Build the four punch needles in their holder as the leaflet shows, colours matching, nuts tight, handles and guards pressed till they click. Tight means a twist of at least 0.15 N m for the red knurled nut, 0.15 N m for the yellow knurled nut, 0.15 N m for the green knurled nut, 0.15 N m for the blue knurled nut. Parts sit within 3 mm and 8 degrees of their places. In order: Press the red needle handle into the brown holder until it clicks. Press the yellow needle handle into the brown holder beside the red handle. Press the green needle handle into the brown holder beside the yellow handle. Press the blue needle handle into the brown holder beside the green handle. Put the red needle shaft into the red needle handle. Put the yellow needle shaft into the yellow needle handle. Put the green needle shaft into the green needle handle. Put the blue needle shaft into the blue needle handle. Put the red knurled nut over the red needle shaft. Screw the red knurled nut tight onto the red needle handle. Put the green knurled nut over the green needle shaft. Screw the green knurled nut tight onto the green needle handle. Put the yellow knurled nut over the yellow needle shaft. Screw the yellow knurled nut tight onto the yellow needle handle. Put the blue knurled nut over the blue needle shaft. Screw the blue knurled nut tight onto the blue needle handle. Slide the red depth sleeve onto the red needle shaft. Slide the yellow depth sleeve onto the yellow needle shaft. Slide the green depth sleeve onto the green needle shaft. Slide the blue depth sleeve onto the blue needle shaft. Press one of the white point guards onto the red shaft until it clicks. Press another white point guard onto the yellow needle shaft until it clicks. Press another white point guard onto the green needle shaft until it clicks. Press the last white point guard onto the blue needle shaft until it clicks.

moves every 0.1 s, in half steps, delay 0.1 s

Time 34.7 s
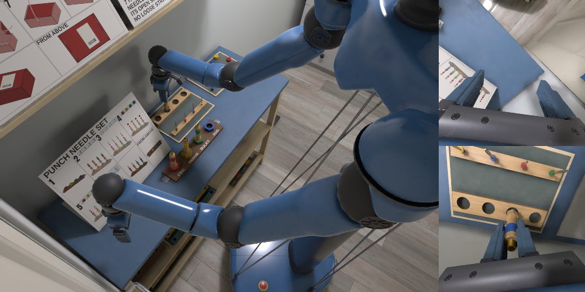C556 R452759483499600501477500403021e521689442 L438735336500600500497500400094e514692318

R577436471
R584452461
R591472456498500498500
R592500452
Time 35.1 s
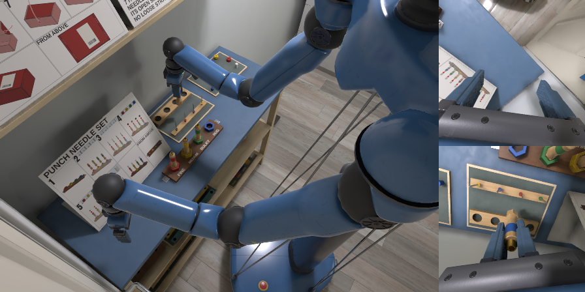C556 R468746476499600501477501403021e536700434 L438734335500600500497500400094e514692318

R588524448
R584544449
R577554456
R561554468
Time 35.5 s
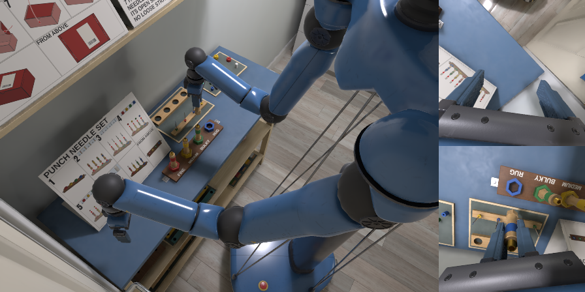C556 R488750465500600500477500403021e554706422 L438734336500600500497500400094e514692318

R544546478500498500500
R524528489
hold
hold
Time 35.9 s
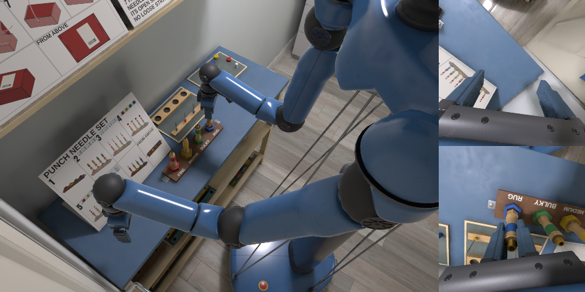C556 R498760460500600500478500402021e565708416 L438734335500600500497500400094e514692318

hold
R500508498
R498518498
R498524500
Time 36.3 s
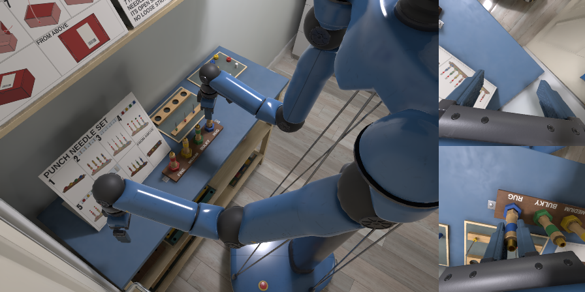C556 R498761459500600500478500402021e565708416 L438734336500600500497500400094e514692318

R500524500
R500522500
R500520500
R500518500
